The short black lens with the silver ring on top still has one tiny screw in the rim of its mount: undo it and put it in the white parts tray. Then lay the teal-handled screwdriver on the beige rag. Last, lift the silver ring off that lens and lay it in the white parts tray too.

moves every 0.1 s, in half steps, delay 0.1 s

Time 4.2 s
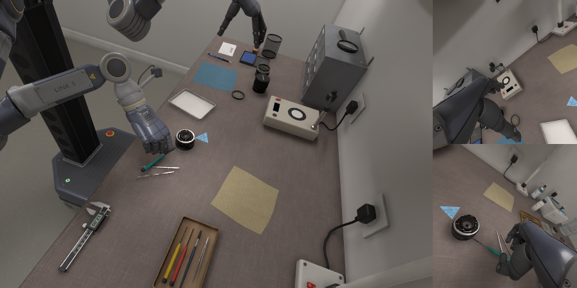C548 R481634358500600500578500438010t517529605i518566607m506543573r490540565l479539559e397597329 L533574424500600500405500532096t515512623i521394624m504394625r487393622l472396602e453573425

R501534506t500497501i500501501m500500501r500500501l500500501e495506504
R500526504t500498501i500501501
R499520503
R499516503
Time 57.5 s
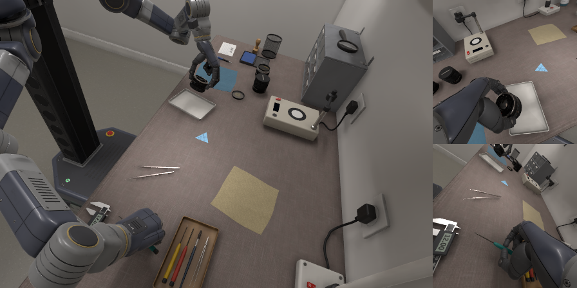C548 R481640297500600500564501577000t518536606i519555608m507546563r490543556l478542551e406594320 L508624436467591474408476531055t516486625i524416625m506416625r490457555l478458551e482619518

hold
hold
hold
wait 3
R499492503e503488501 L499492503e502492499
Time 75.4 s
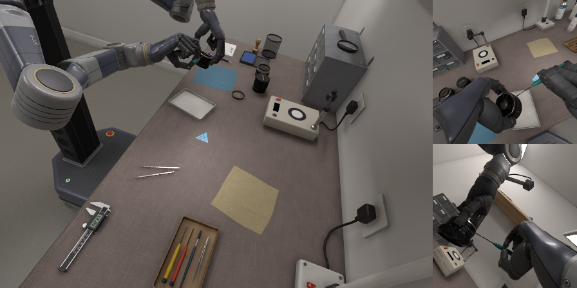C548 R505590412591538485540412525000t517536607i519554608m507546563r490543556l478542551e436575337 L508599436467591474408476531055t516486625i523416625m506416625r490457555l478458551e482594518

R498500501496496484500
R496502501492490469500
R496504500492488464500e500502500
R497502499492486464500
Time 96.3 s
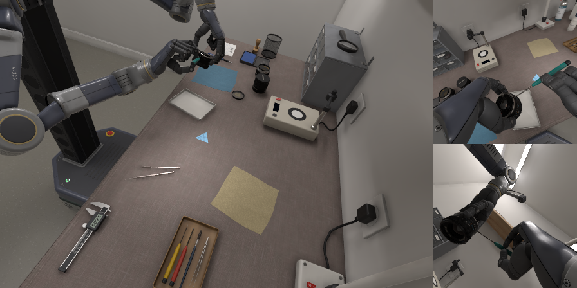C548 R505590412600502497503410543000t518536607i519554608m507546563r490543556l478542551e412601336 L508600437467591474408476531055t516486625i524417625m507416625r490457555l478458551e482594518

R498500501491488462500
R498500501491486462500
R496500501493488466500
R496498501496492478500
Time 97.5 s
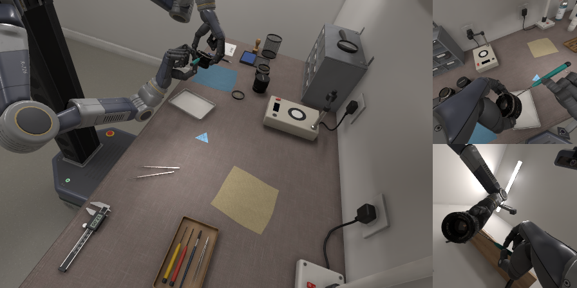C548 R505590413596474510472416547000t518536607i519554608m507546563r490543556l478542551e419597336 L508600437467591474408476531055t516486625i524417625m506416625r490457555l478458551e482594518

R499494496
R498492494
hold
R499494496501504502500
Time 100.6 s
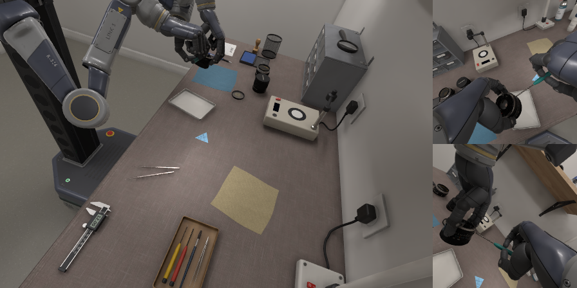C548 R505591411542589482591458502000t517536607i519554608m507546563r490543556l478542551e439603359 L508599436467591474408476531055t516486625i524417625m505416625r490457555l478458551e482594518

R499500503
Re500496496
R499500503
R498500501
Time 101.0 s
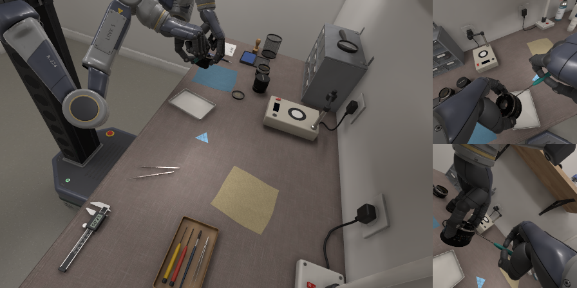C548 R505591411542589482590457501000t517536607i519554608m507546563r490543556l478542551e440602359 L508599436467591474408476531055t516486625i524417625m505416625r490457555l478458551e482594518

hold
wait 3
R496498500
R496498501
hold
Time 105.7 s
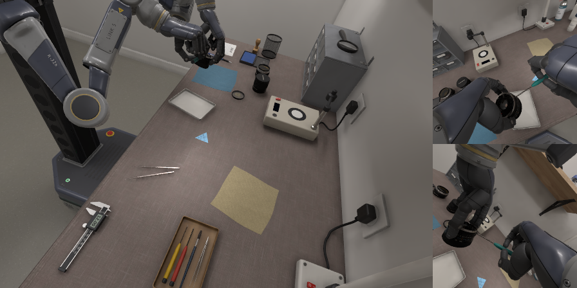C548 R505591412542589482590457501000t517536607i519554608m507546563r490543556l478542551e440602360 L508599437467591474408476531055t516486625i524417625m506416625r490457555l478458551e482594518

R496500501497494486500
R496500501494488470500
R494502500492486464500e439534471
R494502500492488464500
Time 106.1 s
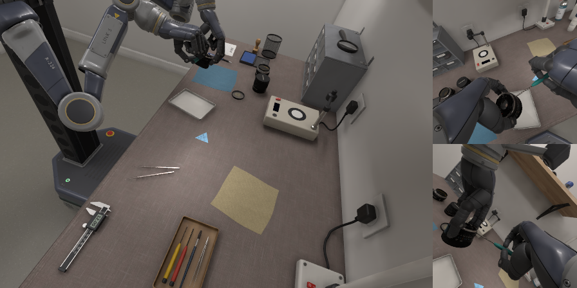C548 R505591412555581483583445508000t517536607i519554608m507546563r490543556l478542551e432607356 L508600437467591474408476531055t517487625i524417625m506416625r490457555l478458551e482594518

R496500500492488464500
R496500501492486464500
R496502501490486465500e427524480 Lt503458487
R496502500492486464500
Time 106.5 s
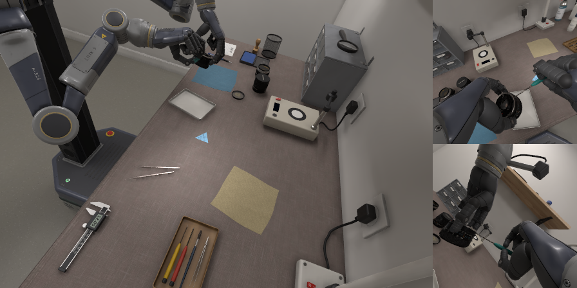C548 R505590412577562485564426519000t517536607i519554608m507546563r490543556l478542551e416614351 L508599437467591474408476531055t517487625i524417625m506416625r490457555l478458551e482594518

R496502500492488464500e431518489
R496500501492488464500
R498500501492486464500
R497500499490486465500e449512503
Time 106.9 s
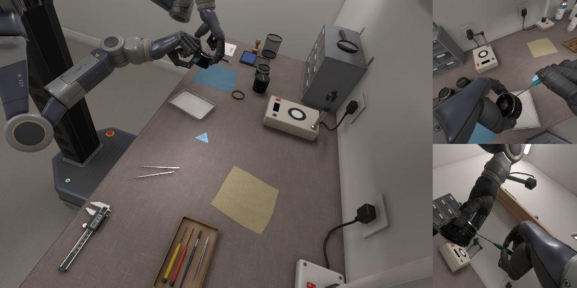C548 R505590412592539490540413528000t517536607i519554608m507546563r490543556l478542551e401618350 L508599436467591474408476531055t516486625i524417625m506416625r490457555l478458551e482594518

R497502499490488465500e471500492
R498502501492488464500
R498500501492486464500
R496500501492486464500
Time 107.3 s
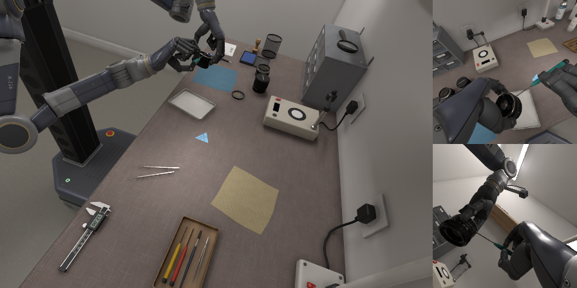C548 R506590412599513497513408537000t517536607i519554608m507546563r490543556l478542551e399615345 L508599436467591474408476531055t516486625i524417625m506416625r490457555l478458551e482594518

R496498501491486462500
R496498501491486462500
R498498501492486464500
R499498503493488466500
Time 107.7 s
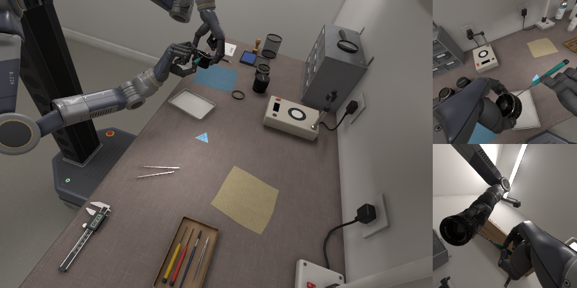C548 R505589412599486508484411543000t517536607i519554608m507546563r490543556l478542551e409606339 L508599436467591474408476531055t516486625i524417625m506416625r490457555l478458551e482594518

R497496503496492478500
hold
hold
R498494501
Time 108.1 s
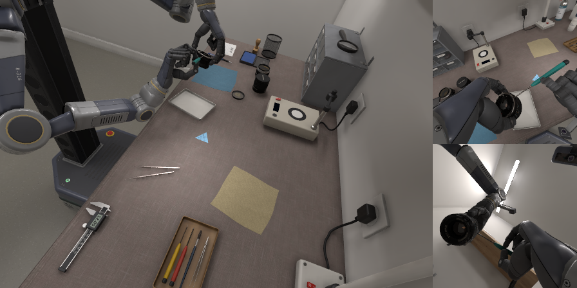C548 R505589413596475513471415544000t517536607i519554608m507546563r490543556l478542551e412605339 L508600437467591474408476531055t515486624i524417625m506416625r490457555l478458551e482594518

R497494499
R499494496
R499494496
R497494497
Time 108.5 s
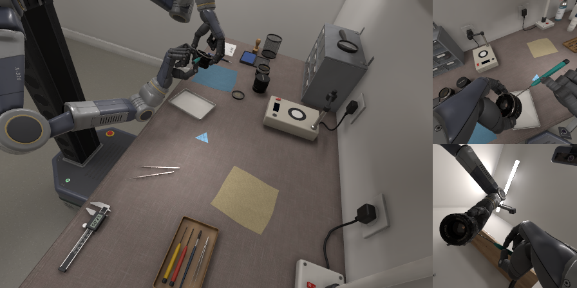C548 R505589413596475513471415544000t517536607i519554608m507546563r490543556l478542551e412604338 L508599436467591474408476531055t516486625i524417625m506416625r490457555l478458551e482594518

R496494495501502502500
R497494497506510519500
R497494499509516538500
R496494500511516543500
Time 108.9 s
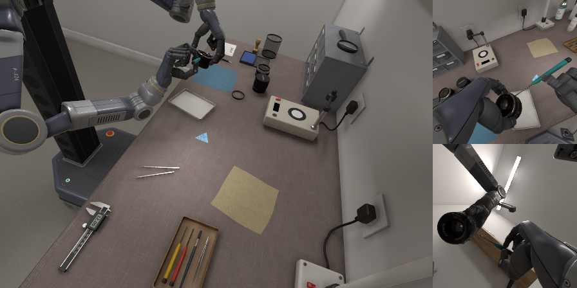C548 R505588412598485508483411543000t517536607i519554608m507546563r490543556l478542551e406607339 L508599436467591474408476531055t516486625i524417625m506416625r490457555l478458551e482594518

R496496500509514539500e445548535
R497496499509514538500
R499496498509514538500
R498494501510512535500e474548569
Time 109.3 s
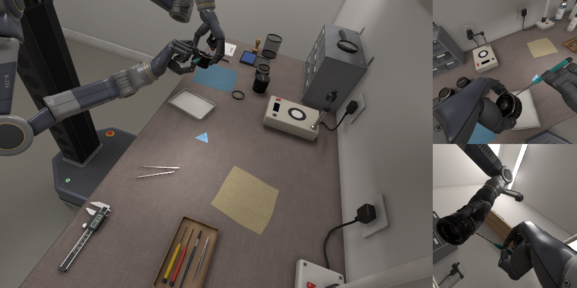C548 R505589411599515496515408536000t517536607i519554608m507546563r490543556l478542551e394619350 L508599436467591474408476531055t516486625i524417625m506416625r490457555l478458551e483594518

R496494501509512533500
R498496501506512532500e540494499
R498500501507510534500e566474471
R500500500507512534500
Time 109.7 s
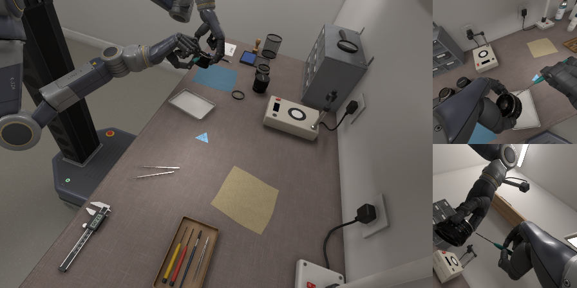C548 R505589411591539490541413528000t517536607i519554608m507546563r490543556l478542551e401620352 L508599436467591474408476531055t516486625i524417625m506416625r490457555l478458551e482594518

R501500502507514534500e578476495
R501498502510518546500
R502498499514522561500e631452525
R501500504515520563500
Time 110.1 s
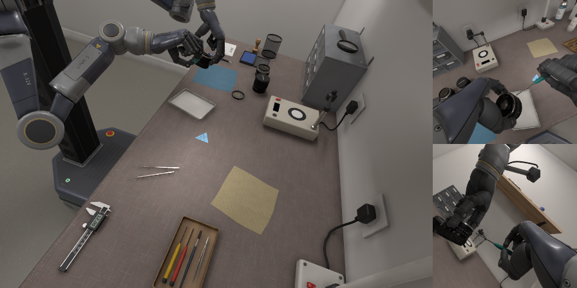C548 R505590410572567484569429516000t517536607i519554608m507546563r490543556l478542551e423612354 L508599436467591474408476531055t516486625i524417625m506416625r490457555l478458551e482594518

R500498504513518555500e602454545
R496498501509514538500
R496498501504508516500
hold
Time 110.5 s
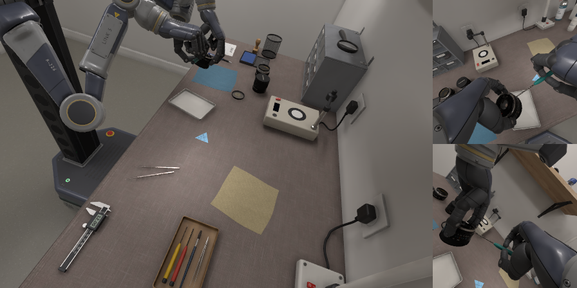C548 R504590411543589483590457502000t517536607i519554608m507546563r490543556l478542551e438605361 L508600437467591474408476531055t516486625i524417625m506416625r490457555l478458551e482594518

R497500499
R498500501500500500500
R499500503
hold
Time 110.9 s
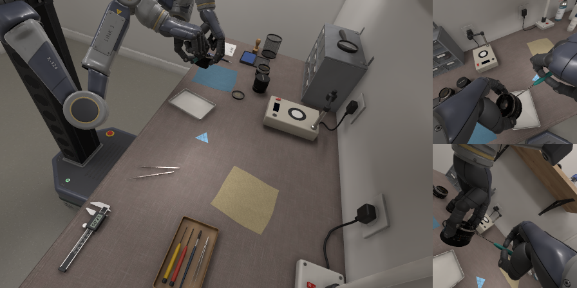C548 R504591411542589483590457502000t517536607i519554608m507546563r490543556l478542551e439605362 L508599436467591474408476531055t516486625i524417625m506416625r490457555l478458551e482594518

hold
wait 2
R498500501
R500502500 Lt503458487
hold
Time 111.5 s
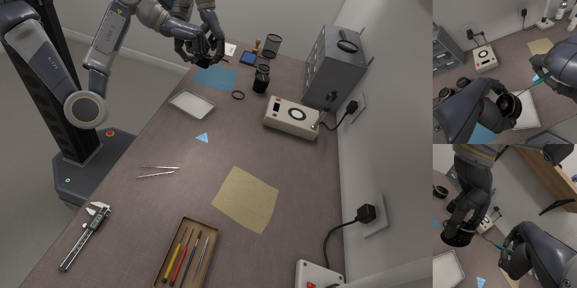C548 R505591411542589483590457502000t517536607i519554608m507546563r490543556l478542551e438605362 L508599436467591474408476531055t516486625i524417625m506416625r490457555l478458551e482594518

hold
hold
hold
R498500501
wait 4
R496498501
hold
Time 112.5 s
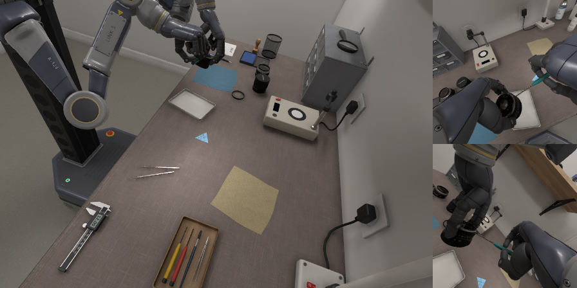C548 R505591411542589483590457502000t517536607i519554608m507546563r490543556l478542551e438605362 L508599436467591474408476531055t516486624i524417625m506416625r490457555l478458551e482594518

hold
hold
R497498497
R497496497
R496496495
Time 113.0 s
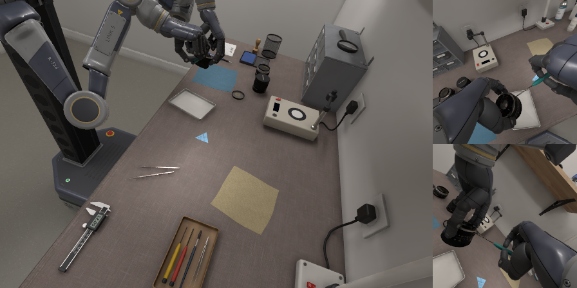C548 R505591411542589483590457502000t517536607i519554608m507546563r490543556l478542551e438605362 L508599436467591474408476531055t516486624i524417625m506416625r490457555l478458551e482594518

R494496496
hold
R498498501
hold
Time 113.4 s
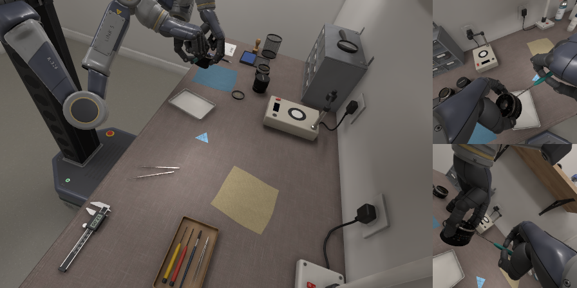C548 R504591411542589483590457502000t517536607i519554608m507546563r490543556l478542551e438605362 L508599436467591474408476531055t516486624i524417625m506416625r490457555l478458551e482594518

hold
R496500501
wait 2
R498498501t502508497
hold
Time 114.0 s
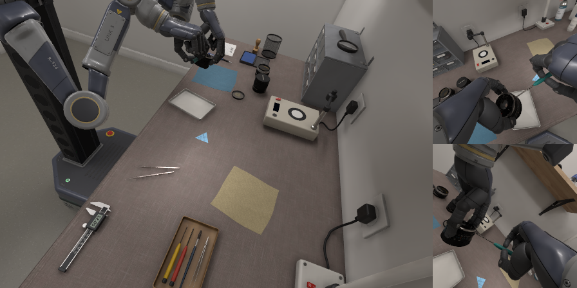C548 R504591411542589483590457502000t517536607i519554608m507546563r490543556l478542551e438605362 L508599436467591474408476531055t516486624i524417625m506416625r490457555l478458551e482594518

hold
hold
R500500500
hold
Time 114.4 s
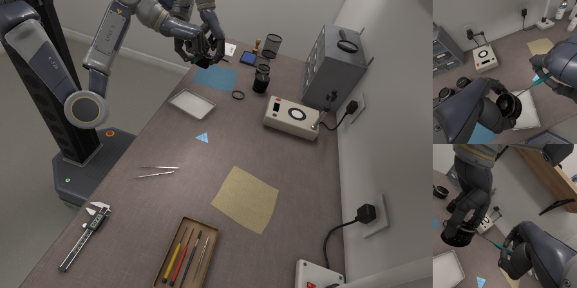C548 R505591411542589483590457502000t518536607i519554608m507546563r490543556l478542551e439605362 L508599436467591474408476531055t516486624i524417625m506416625r490457555l478458551e482594518

hold
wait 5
R497498497
R496498495
hold
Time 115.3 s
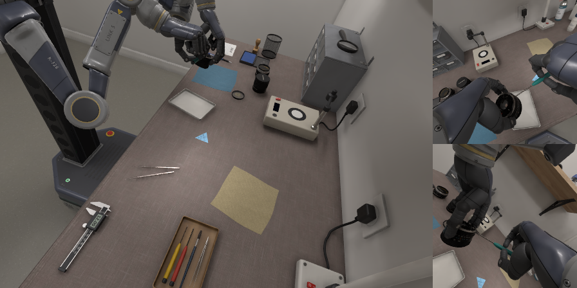C548 R505591411542589483590457502000t518536607i519554608m507546563r490543556l478542551e438605362 L508599436467591474408476531055t516486624i524417625m506416625r490457555l478458551e482594518

R496500500
hold
R498500501
R499500503
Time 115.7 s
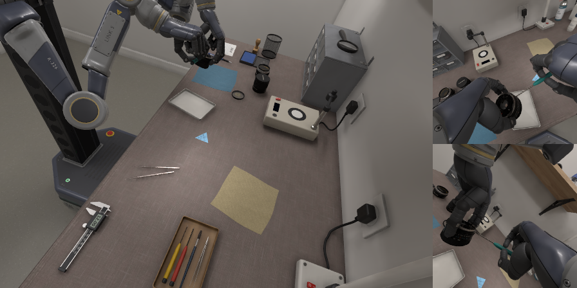C548 R504591411542589483590457502000t518536607i519554608m507546563r490543556l478542551e438606362 L508599436467591474408476531055t516486624i524417625m506416625r490457555l478458551e482594518

hold
hold
hold
R497498499
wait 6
R496500501
hold
hold
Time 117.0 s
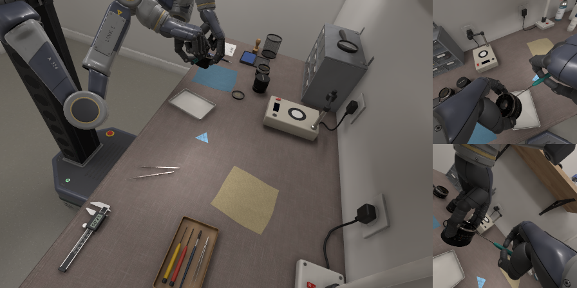C548 R505591411542589483590457502000t518536607i519554608m507546563r490543556l478542551e438606362 L508599436467591474408476531055t516486624i524417625m506416625r490457555l478458551e482594518

R499498503
hold
hold
hold
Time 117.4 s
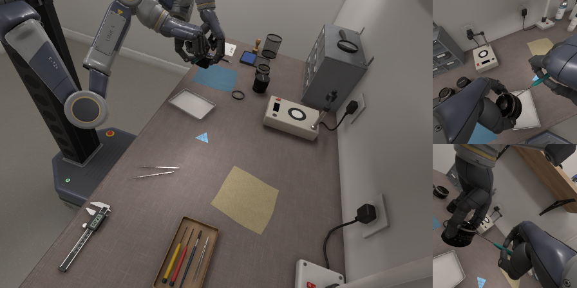C548 R505591412542589483590457502000t518536607i519554608m507546563r490543556l478542551e439605362 L508599437467591474408476531055t515486624i524417625m506416625r490457555l478458551e482594518

hold
hold
hold
R497498497
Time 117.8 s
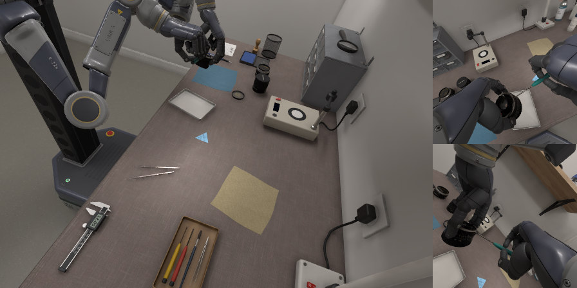C548 R505591412542589483590457502000t518536607i519554608m507546563r490543556l478542551e438605362 L508599437467591474408476531055t515486624i524417625m506416625r490457555l478458551e482594518

R496498495
R495498493
R496496495
hold
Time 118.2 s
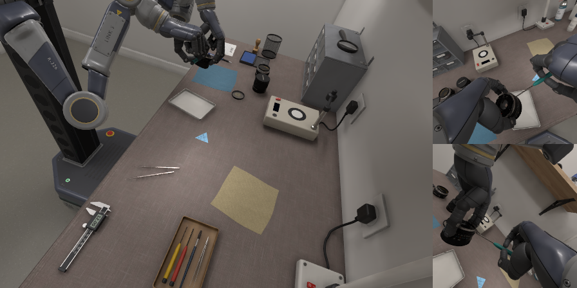C548 R504591411542589483590457502000t518536607i519554608m507546563r490543556l478542551e438606362 L508599436467591474408476531055t515486624i524417625m506416625r490457555l478458551e482594518

R498498501
R499500503
hold
hold
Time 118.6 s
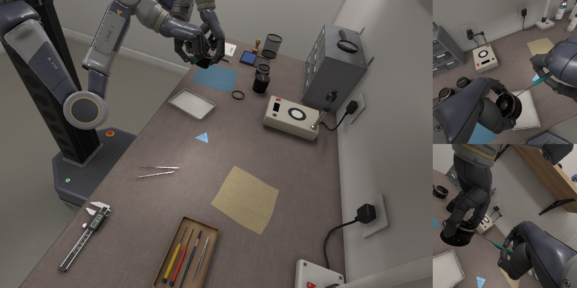C548 R504591411542589483590457502000t518536607i519554608m507546563r490543556l478542551e438606362 L508599436467591474408476531055t515486624i524417625m506416625r490457555l478458551e482594518

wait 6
R496500501
hold
Rt501508495
hold
hold
hold
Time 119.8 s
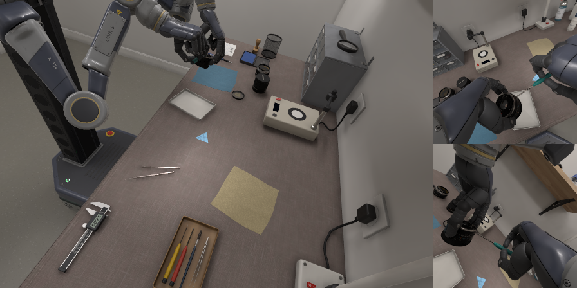C548 R504591411542589483590457502000t518536607i519554608m507546563r490543556l478542551e438606362 L508599436467591474408476531055t515486624i524417625m506416625r490457555l478458551e482594518

hold
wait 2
R498498501
hold
R498500501
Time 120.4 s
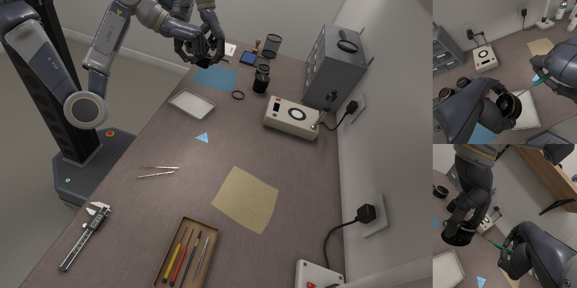C548 R505591411542589483590457502000t518536607i519554608m507546563r490543556l478542551e438606362 L508599436467591474408476531055t515486624i524417625m506416625r490457555l478458551e482594518

R498500501
hold
R498500501 Lt505458487i498521497m499521495
R499500503
hold
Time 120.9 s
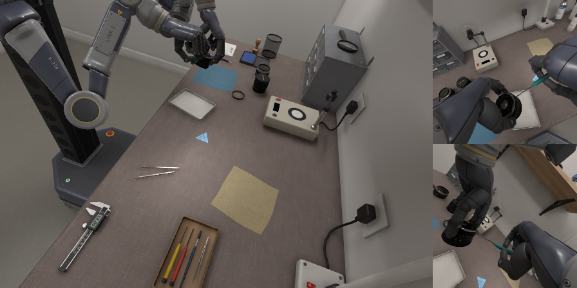C548 R505591412542589483590457502000t518536607i519554608m507546563r490543556l478542551e438606362 L508599436467591474408476531055t516486625i524417625m505416625r490457555l478458551e482594518

hold
hold
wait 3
R496500500496494484500
R496500500493490471500
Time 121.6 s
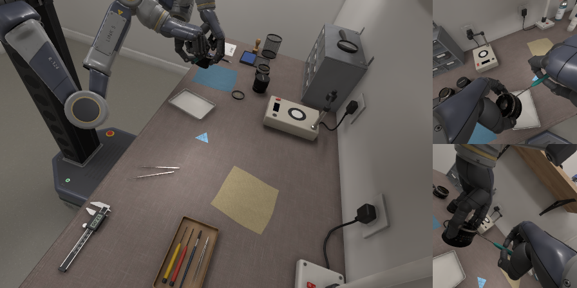C548 R505591412544588483590456502000t518536607i519554608m507546563r490543556l478542551e436607361 L508599437467591474408476531055t516486625i524417625m505416625r490457555l478458551e482594518

R494500500492488464500e438536475
R494500500492486464500
R496500500492486464500
R496500500492488464500
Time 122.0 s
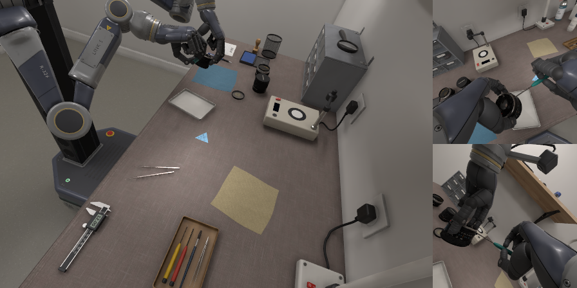C548 R505591412567572483574434514000t518536607i519554608m507546563r490543556l478542551e421615357 L508599436467591474408476531055t516486625i524417625m505416625r490457555l478458551e482595518

R496502500492488464500e418528490 Lt503458487
R496500501492486464500t500508496
R496500500490486465500
R496500500492488464500
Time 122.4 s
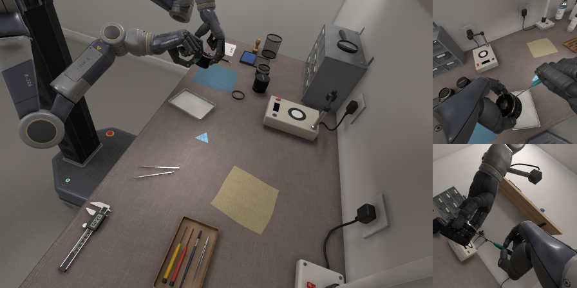C548 R505590412585551487552418524000t518536607i519554608m507546563r490543556l478542551e403621355 L508599436467591474408476531055t516486625i524417625m505416625r490457555l478458551e482594518

R497500499493488466500
R498500501491488467500e449510512
R497502499491488467500e475492482
R497504499492488469500
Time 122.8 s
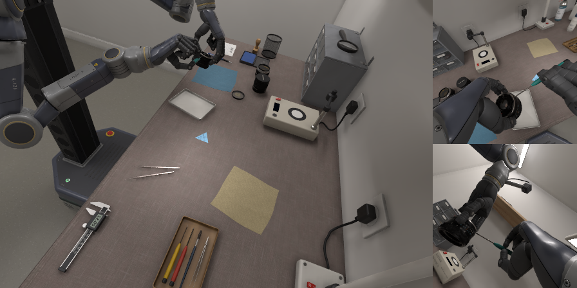C548 R505590412596527493528410533000t518536607i519554608m507546563r490543556l478542551e392623357 L508599436467591474408476531055t516486625i524417625m505416625r490457555l478458551e482594518

R497502499492488469500
R496498501492486464500
R496498501491486462500
R496498501492486464500
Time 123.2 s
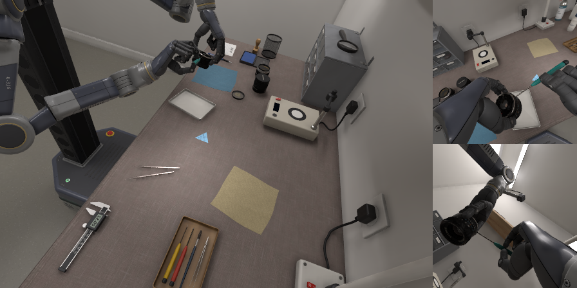C548 R505590412600502501501408540000t518536607i519554608m507546563r490543556l478542551e400614344 L508599436467591474408476531055t516486625i524417625m505416625r490457555l478458551e482594518

R496498501492486464500
R498500501492486464500 Lt502458487
R498500501494490474500
R498498501497496488500
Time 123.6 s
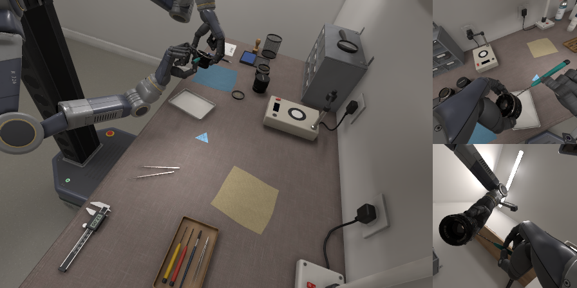C548 R505589413596476512474414544000t518536607i519554608m507546563r490543556l478542551e410607340 L508599436467591474408476531055t515486624i524417625m505416625r490457555l478458551e482594518

hold
hold
hold
hold
